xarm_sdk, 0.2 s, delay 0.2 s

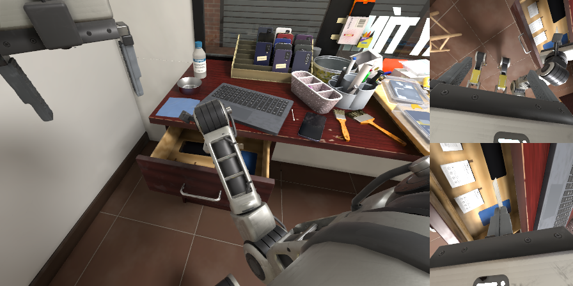R 461 -286 178, 39 -39 -83, 59 -59 56, 0. L 403 -26 441, 0 0 -100, 0 -100 0, 110. Camera 110 -44 580, 61 -38 -69, -53 -85 0
right.set_servo_cartesian([460.7, -285.6, 177.8, 146.2, -0.1, 45.1])
right.set_gripper_position(0)
left.set_servo_cartesian([402.8, -25.6, 440.6, -180.0, 0.0, 0.1])
left.set_gripper_position(850)

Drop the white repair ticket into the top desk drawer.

right.set_servo_cartesian([475.8, -296.2, 118.3, 158.8, -0.2, 45.0])
left.set_servo_cartesian([402.8, -25.6, 440.7, -180.0, 0.0, 0.1])
